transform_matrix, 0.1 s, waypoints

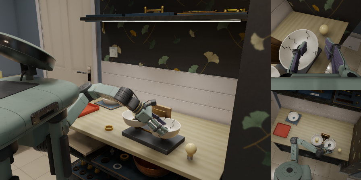R 426 -485 996, 29 -71 -64, -96 -19 -23, 58. Base. Camera -504 -594 1455, 93 24 -29, 26 -97 1
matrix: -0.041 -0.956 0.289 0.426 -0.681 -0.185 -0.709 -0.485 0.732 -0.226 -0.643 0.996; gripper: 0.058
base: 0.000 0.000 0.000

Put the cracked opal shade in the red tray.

matrix: -0.034 -0.957 0.289 0.433 -0.683 -0.189 -0.706 -0.502 0.730 -0.221 -0.647 0.961; gripper: 0.028
